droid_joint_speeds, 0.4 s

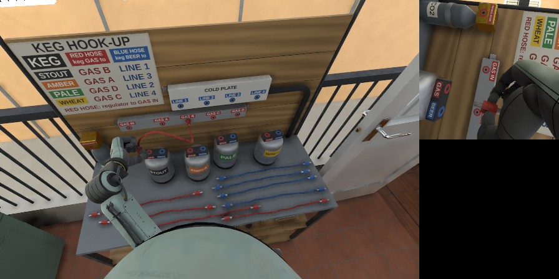R joints -41 6 119 -42 -71 -32, 590 213 329, 62 -58 -52, 70 71 4, 4, tips 22 39 128, 25 71 129, 8 54 75, -14 51 67. Torso joints 698. Base. Camera 106 -6 953, 63 -5 -78, -9 -100 0

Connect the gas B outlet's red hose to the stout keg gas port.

[0.12, 0.19, -0.65, -0.36, 0.50, 0.24, 1.00, 0.000, 0.000, 0.000, 0.000, 0.000, 0.000, 0.000, 0.000, 0.000, 0.000, 0.000, 0.000, 0.000, 0.000, 0.000, 0.000]
